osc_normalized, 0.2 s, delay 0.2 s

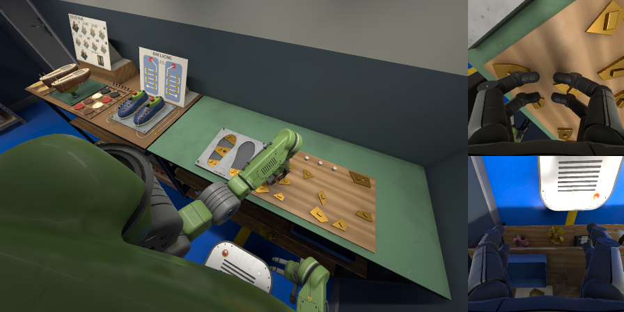R 189 -188 686, 0 0 -100, 0 100 0, 126, tips 18 -74 147, 18 74 147, -18 74 147, -18 -74 147. L 490 23 868, -4 -3 -100, 85 -52 -2, 18, tips 18 17 131, 18 -17 131, -18 -16 130, -18 16 131. Base. Head 27 54. Camera 96 33 1537, 52 26 -81, 46 -89 0

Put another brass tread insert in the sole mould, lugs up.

[0.000, 0.000, 0.000, 0.000, 0.000, 0.000, -1.00, 0.000, 0.000, 0.000, 0.000, 0.000, 0.000, 0.000, 0.000, 0.000, 0.000, 0.000, 0.000, 0.026, -0.119, -0.005, -0.009, -0.001, -0.201, 0.70, 0.000, 0.000, 0.000, 0.000, 0.000, 0.000, 0.000, 0.000, 0.000, 0.000, 0.000, 0.000, 0.000, 0.000, 0.000, 0.000, 0.000]
